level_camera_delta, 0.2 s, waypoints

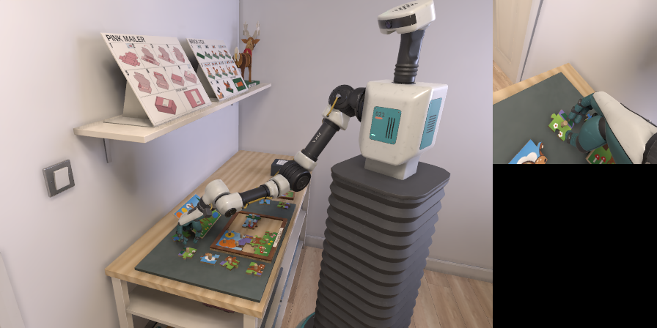R -200 673 961, 0 100 1, -100 0 5, 21, tips 15 29 124, 24 65 125, 6 65 125, -10 40 66, -22 39 59. Base. Camera 742, 0 36 93, 100 -1 0

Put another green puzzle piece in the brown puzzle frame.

R489514496500494500501t500500500i500501500m500501500r500500500l500500500 B500500500
